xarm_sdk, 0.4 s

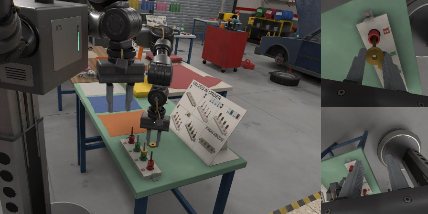R 419 -291 412, 0 0 -100, -87 -50 0, 36. L 484 -13 142, 0 0 -100, -100 -7 0, 26. Base. Camera 593 -883 697, -10 91 -41, 98 16 11
right.set_servo_cartesian([419.2, -290.9, 411.6, -179.8, 0.0, -59.9])
right.set_gripper_position(278)
left.set_servo_cartesian([483.6, -13.1, 142.5, 179.9, 0.0, -85.9])
left.set_gripper_position(204)
base.move(0.0, 0.0, 0.0)

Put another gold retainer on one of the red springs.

right.set_servo_cartesian([419.1, -290.7, 411.7, -179.9, 0.0, -59.9])
left.set_servo_cartesian([483.9, -12.7, 131.9, 180.0, 0.0, -85.9])
left.set_gripper_position(0)
